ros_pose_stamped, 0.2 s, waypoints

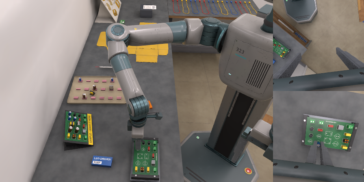R 575 -221 61, 0 1 -100, 76 65 0, 12. L 559 227 362, 0 0 -100, 0 100 0, 128. Base. Camera 1044 204 992, -53 -50 -68, -69 73 1
right_pose: {position: {x: 0.5748, y: -0.2208, z: 0.0611}, orientation: {x: -0.419, y: -0.908, z: -0.001, w: 0.003}}
right_gripper: {position: 0.0117}
left_pose: {position: {x: 0.5587, y: 0.2265, z: 0.3620}, orientation: {x: 0.000, y: -1.000, z: 0.000, w: 0.001}}
left_gripper: {position: 0.1280}
base: {forward: 0.0000, left: 0.0000, turn_left: 0.000}

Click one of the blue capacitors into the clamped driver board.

right_pose: {position: {x: 0.5745, y: -0.2216, z: 0.0562}, orientation: {x: -0.420, y: -0.908, z: -0.002, w: 0.002}}
right_gripper: {position: 0.0000}
left_pose: {position: {x: 0.5590, y: 0.2263, z: 0.3621}, orientation: {x: 0.000, y: -1.000, z: 0.000, w: 0.001}}
base: {forward: 0.0006, left: 0.0006, turn_left: 0.001}
